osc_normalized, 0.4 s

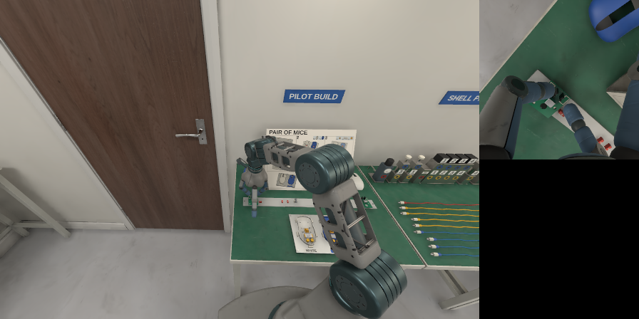R 557 7 44, 5 -1 -100, -18 -98 0, 24, tips 0 -22 158, 124 0 138, 0 22 158, -124 0 138. Base. Camera 24 150 707, 76 -11 -64, -15 -99 0

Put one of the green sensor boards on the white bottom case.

[0.003, 0.003, -0.057, -0.002, 0.002, 0.013, 0.70, 0.000, 0.000, 0.000, 0.000, 0.000, 0.000, 0.000, 0.000, 0.000, 0.000, 0.000, 0.000, 0.000, 0.000, 0.000]
